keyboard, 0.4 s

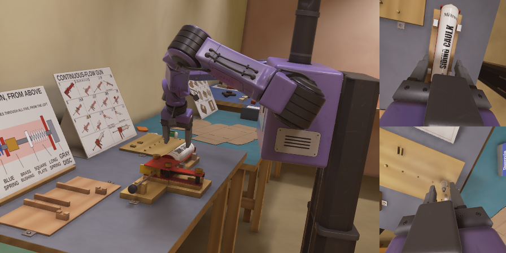R -51 412 1988, -22 97 -5, -24 0 97, 35. L 5 393 1582, 12 92 39, 96 0 -29, 65. Base. Camera 492, 2 21 98, 99 -12 0

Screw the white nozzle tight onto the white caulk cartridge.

R> a1 f8 w1 L> f8
